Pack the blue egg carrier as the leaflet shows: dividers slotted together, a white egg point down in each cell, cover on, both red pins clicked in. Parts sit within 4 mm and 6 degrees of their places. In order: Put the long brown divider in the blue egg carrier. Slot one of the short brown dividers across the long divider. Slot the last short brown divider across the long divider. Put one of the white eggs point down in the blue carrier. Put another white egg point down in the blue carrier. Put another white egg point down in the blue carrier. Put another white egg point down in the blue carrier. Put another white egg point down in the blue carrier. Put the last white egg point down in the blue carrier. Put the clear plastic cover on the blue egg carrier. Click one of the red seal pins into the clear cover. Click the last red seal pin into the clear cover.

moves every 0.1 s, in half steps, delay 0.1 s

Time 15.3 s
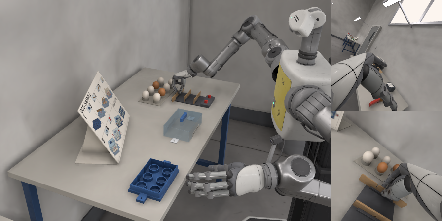C529 R520724713492600503408492538001t517542635i526559636m506558636r489543571e619625709 L526640420415526545551527581104t509510633i525388635m507387635r489387631e664663411

Rt501510496i499497498m500496497r500500499
Rt502518493i498494497m500493495r500500497
Rt502521492i498491496m499490495
Rt502520492r500500497
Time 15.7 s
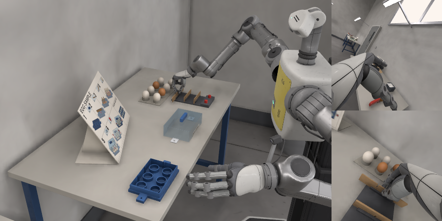C529 R520724713492600503408492538000t517544634i525558635m507558635r489544569e619625709 L526640420415526545551527581104t509510633i525388635m507387635r489387631e664663411

Rt502519492r500500497
R502490500t502519492r500500497
R502476500t502519492r500501497
R500454498t502519492r500501497
